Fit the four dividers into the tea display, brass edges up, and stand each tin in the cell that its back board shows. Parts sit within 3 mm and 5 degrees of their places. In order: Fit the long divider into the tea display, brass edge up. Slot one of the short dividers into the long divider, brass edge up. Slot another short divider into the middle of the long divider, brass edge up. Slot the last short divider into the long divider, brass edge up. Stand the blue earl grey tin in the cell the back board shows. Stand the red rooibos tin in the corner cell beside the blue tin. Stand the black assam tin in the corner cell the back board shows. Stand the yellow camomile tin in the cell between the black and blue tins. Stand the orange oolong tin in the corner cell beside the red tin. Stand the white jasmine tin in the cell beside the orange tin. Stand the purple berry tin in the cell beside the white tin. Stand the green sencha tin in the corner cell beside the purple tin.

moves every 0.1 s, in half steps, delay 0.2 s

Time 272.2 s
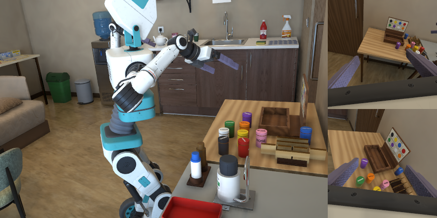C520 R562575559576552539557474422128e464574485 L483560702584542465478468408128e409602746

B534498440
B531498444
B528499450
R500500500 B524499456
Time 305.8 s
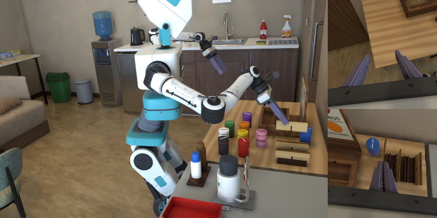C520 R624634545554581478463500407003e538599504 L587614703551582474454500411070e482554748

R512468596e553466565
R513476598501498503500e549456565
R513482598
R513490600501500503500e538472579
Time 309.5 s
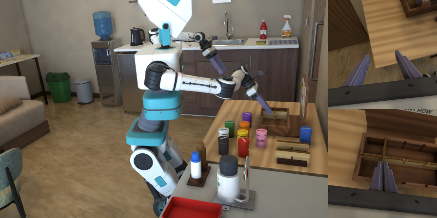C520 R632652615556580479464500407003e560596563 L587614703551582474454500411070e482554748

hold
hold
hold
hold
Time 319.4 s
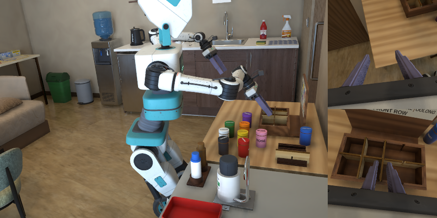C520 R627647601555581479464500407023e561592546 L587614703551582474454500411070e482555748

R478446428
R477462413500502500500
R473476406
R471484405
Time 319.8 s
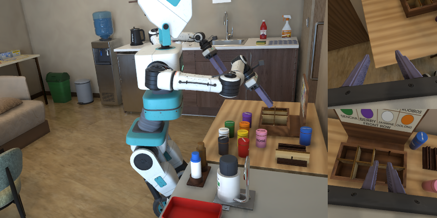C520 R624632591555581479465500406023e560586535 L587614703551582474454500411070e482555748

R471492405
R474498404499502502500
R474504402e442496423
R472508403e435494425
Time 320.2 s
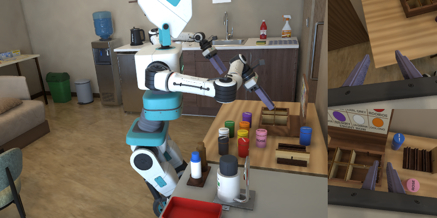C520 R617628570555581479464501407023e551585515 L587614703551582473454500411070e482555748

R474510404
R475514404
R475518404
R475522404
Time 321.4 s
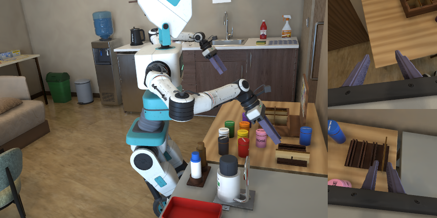C520 R605642513554581478463500407023e508586483 L587614703551582474454500411070e482554748

hold
R502502501
R509514497
R519528493
R524536491e513504504
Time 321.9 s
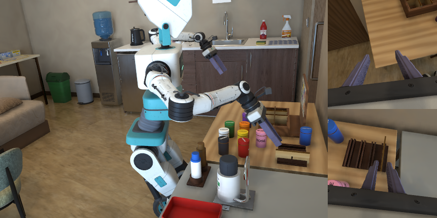C520 R605643512554581478463500407023e508586483 L587614703551582474454500411070e482554748

R524536491
R521530492
R515526492
R508514494
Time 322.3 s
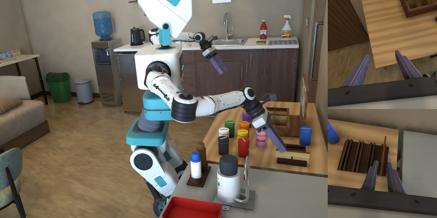C520 R610650510554582478463500407023e511587484 L587614703551582474454500411070e482554748

hold
R500500500
R500500500500500500477
hold
hold
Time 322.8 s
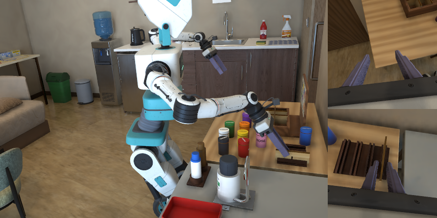C520 R612654509554581478463500407023e513589484 L587614703551582474454500411070e482554748

hold
hold
hold
hold
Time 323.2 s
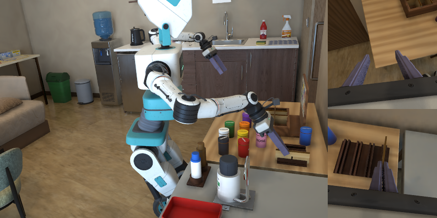C520 R612654509554581478463500407003e513589485 L587614703551582474454500411070e482554748

hold
R500476500
R501452504
R501436517
R504432533
R509434553501500503500
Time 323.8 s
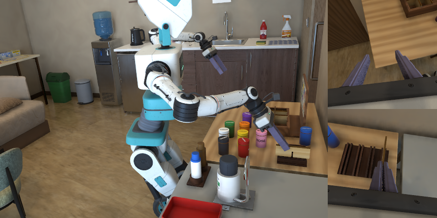C520 R612647510554581478462500407003e513587484 L587614703551582474454500411070e482554748

R511442573
R513452586501500503500
R511462592501500504500e570482539
R513470594e570486545
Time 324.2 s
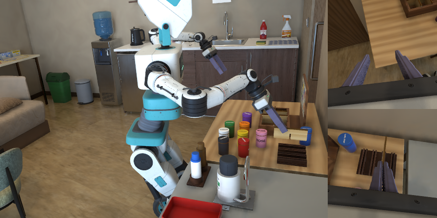C520 R614633523553582479463500407003e520585487 L587614703551582474454500411070e482554748

R514476595501498503500e568490551
R514484597
R513488598501498503500
R513492598501500503500
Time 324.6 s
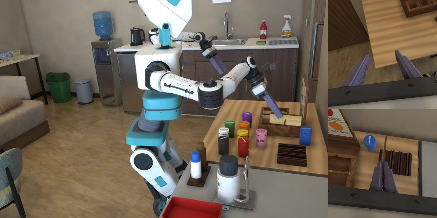C520 R617627544551584480463500407003e536582497 L587614703551582474454500411070e482554748

R513498598501500503500
R513506598501498503500
R514514597
R512526590502500501500
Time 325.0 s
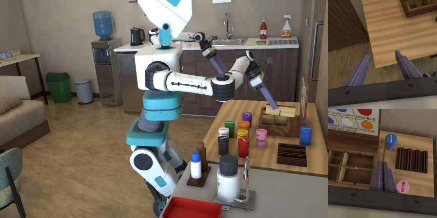C520 R620626567549585480464500407003e550581513 L587614703551582474454500411070e482555748

R511538579503498503500
R509544553
R502540526
R499524510
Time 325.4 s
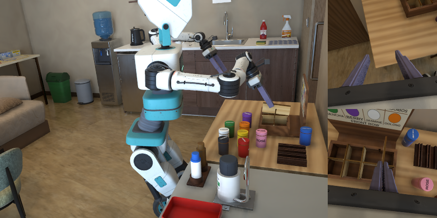C520 R622632585547586482464500407003e558583529 L587614703551582474454500411070e482555748

hold
R500500500
hold
R501502498
R501510498
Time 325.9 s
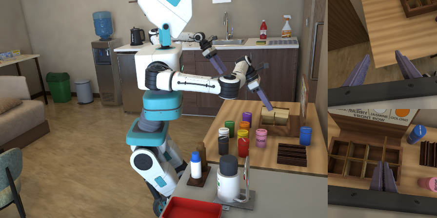C520 R622637587547586482465500406003e558586531 L587614703551582474454500411070e482555748

R500520500
R500522500499502502500
R500518500
R502514501500500500500
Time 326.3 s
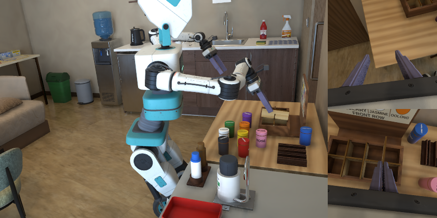C520 R622640587547586482464500407003e558587531 L587614703551582474454500411070e482555748

R503510499
R501508498499500496500
R500508500496500492500
R497512501496500492500
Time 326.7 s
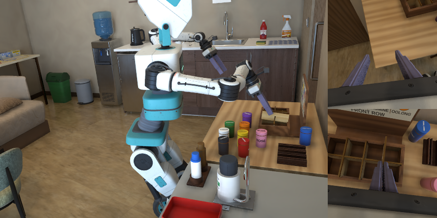C520 R622642587547586482464500407003e558589532 L587614703551582474454500411070e482555748

R497514501498500493500
R498520499498500493500
R497526501498500493500
R497530501
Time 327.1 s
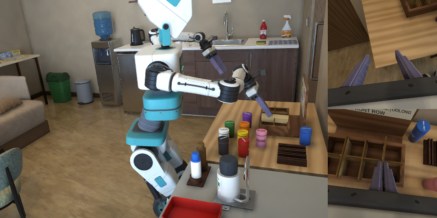C520 R622645587552583480464500407003e558590532 L587614703551582474454500411070e482555748

R499528502
R500520500
R500514500
R500508500
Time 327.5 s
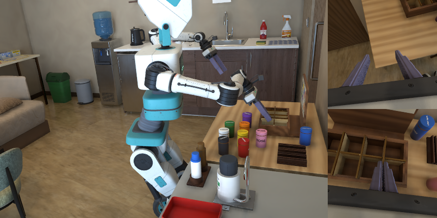C520 R622651587554582479464500407003e557594532 L587614703551582474454500411070e482555748

R500502500498500499520
hold
R500502500500500500500
hold
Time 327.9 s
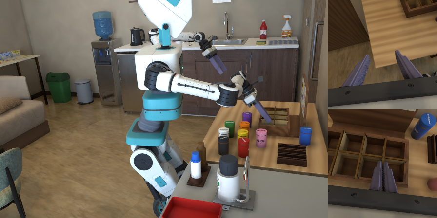C520 R622652587554581479464499407003e557594532 L587614703551582474454500411070e482555748

hold
hold
hold
hold
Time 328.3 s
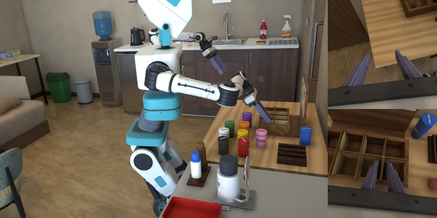C520 R622653587554581479464500407023e557595532 L587614703551582474454500411070e482555748

R500470500500498500500
R501438498500496500515
R506418487500484500500e497452470
R512412474500472500529e484446443
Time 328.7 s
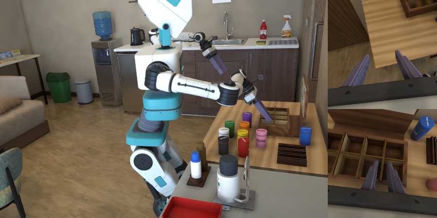C520 R622648587555581480465500406023e557593532 L587614703551582474454500411070e482555748

R521424448501466498500
R527446427501464498515
R532470411500464500500
R534490406500464500505
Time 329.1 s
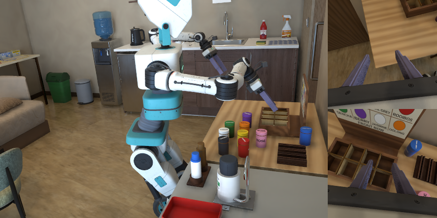C520 R625631579558581492486500401062e554583520 L587614703551582473454500411070e482554748

R536508406501464498500
R535520408499464497500
R536528413499466497500
R533536420501466498500
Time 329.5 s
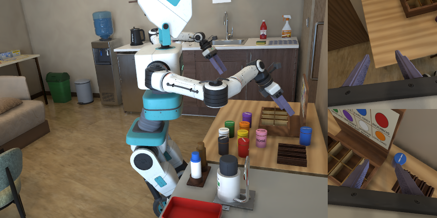C520 R633630558559580508513500401072e541583502 L587614703551582473454500411070e482554748

R529538442501472498500
R521534465499480497500
R510520487
hold
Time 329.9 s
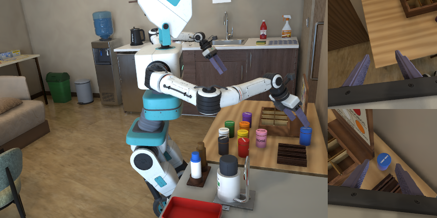C520 R640637543556580522535501406072e534586496 L587614703551582474454500411070e482554748

hold
hold
hold
R510514507
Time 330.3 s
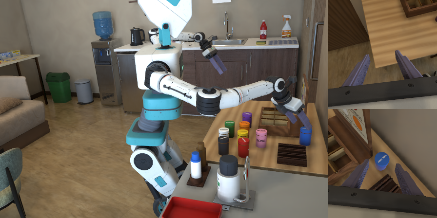C520 R640639542556579523538500407072e534587496 L587614703551582474454500411070e482554748

R519528512499498502500
R524536512
R524534510
R520528508
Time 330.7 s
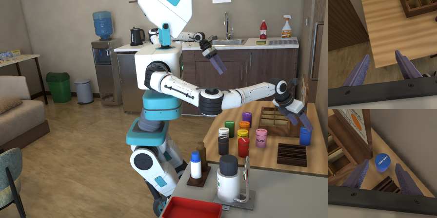C520 R643643544555580523538500408072e536589498 L587614703551582474454500411070e482554748

R517522507
R509514505
hold
R501500498
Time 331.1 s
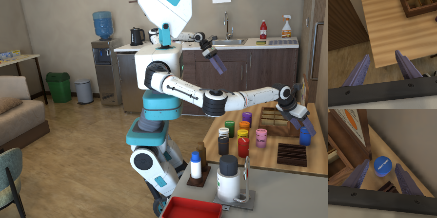C520 R647649546555580523538500408072e540591503 L587614703551582474454500411070e482554748

hold
R500500500501500498464
hold
hold
hold
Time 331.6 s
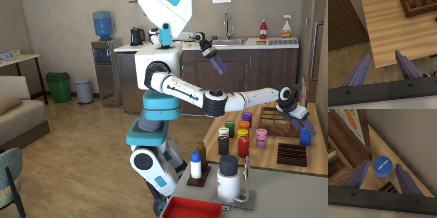C520 R647649546556580523538500408072e540592503 L587614703551582474454500411070e482554748

hold
hold
R498496499500500500490
R492480500500500500490
R480460502
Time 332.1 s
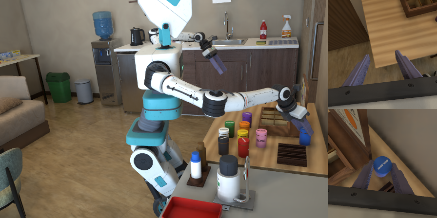C520 R647649546556579523538500408047e540592503 L587614703551582474454500411070e482554748

R462446515
R448440532e481466475
R448440551499498502500e492470487
R456446568e503474499
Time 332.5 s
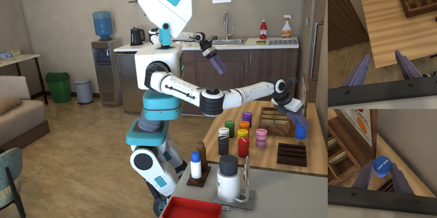C520 R641640548556579523538500408047e537589499 L587614703551582474454500411070e482554748

R464454581
R470462589499498502500
R481472595
R495482597500498500500
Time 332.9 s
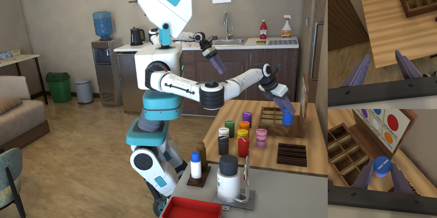C520 R632629563556580523539499408047e537583498 L587614703551582474454500411070e482554748

R509500593502496501500
R523514581
R531524556
R530526530
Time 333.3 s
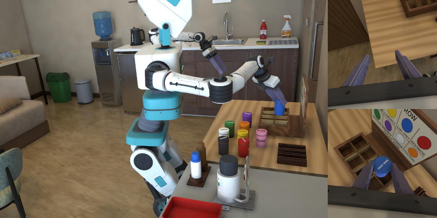C520 R632626584554580524541500409047e546581508 L587614703551582474454500411070e482554748

R518516510
hold
R500500500
hold
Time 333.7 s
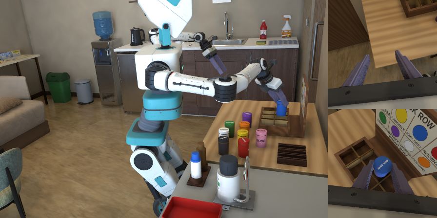C520 R637631590554580525541500409047e552584516 L587614703551582474454500411070e482554748

R500500500
hold
R498512499
R498534499
R500552500
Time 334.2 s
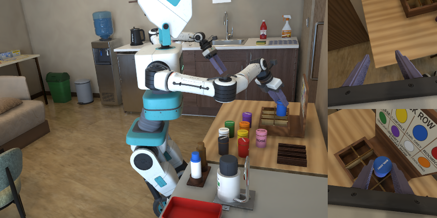C520 R637631590555580525541500409047e552584516 L587614703551582474454500411070e482554748

R501556498
R500548500
R498536499
R497524501
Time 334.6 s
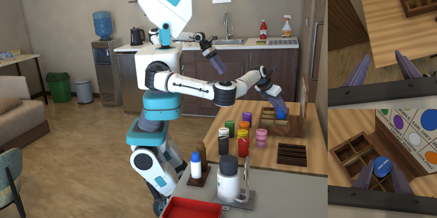C520 R637641590554580525541500409047e551589516 L587614703551582474454500411070e482554748

R500510500
R500502500500500500511
hold
hold
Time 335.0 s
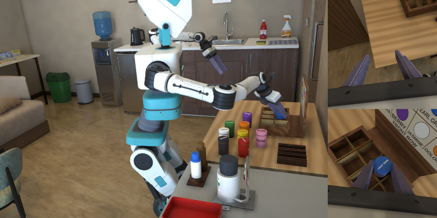C520 R636646590555580525541500409047e550591516 L587614703551582474454500411070e482554748

hold
hold
hold
hold
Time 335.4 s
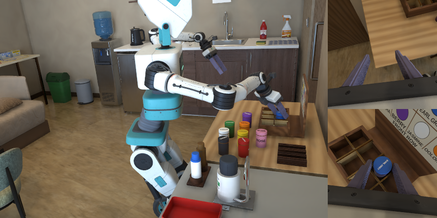C520 R636646590555580525541500409058e550591516 L587614703551582474454500411070e482554748

hold
R500472500e504478499
R498446499
R485436487498498499500
R471442472497496501504
R454452454499494502500
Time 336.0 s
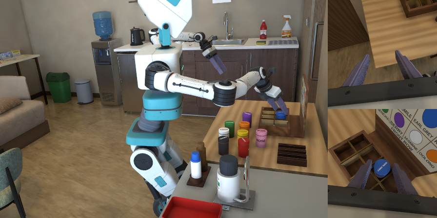C520 R636639590555580525541500409058e551588516 L587614703551582474454500411070e482554748

R437464440499494502507
R430474434499492502500
R429482434499492502500
R427490431499494502500
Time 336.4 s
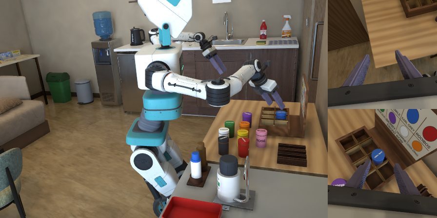C520 R624629579553580526545499411065e543583505 L587614703551582474454500411070e482554748

R425496431499494504505
R425498431499492504500
R427502431499492504500
R427506431499494504500
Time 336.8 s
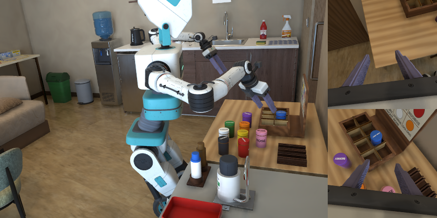C520 R608626563551581528550499413070e526582490 L587614703551582473454500411070e482554748

R427506431499494502500
R427510431499494502500
R427514431499494504503
R427516431499492504500
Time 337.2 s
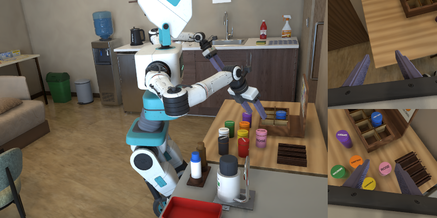C520 R592627548549582530554499416070e504580481 L587614703551582473454500411070e482554748

R429520432499492502500
R434526437499494502500
R444532445499494504500
R462536461
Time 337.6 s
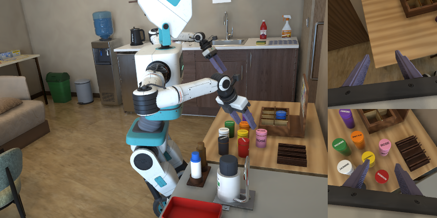C520 R576631533546583532558499419070e480576479 L587614703551582473454500411070e482554748

R481534479499498502500
R492522491e494504500
Re498508499
hold
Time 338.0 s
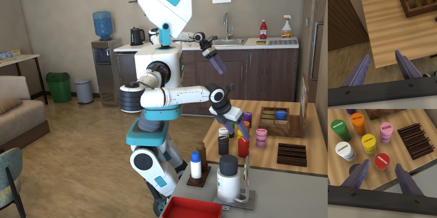C520 R569638526544583533560500420073e468573481 L587614703551582474454500411070e482554748

hold
hold
R499500502500498500500
hold
hold
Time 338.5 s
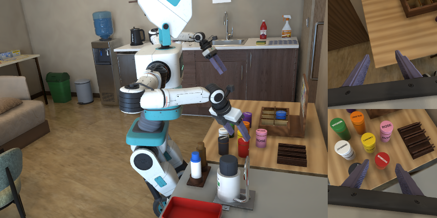C520 R569639525544584533560500420073e468574481 L587614703551582474454500411070e482554748

R508514507
R517528514
R519534514
R519534514
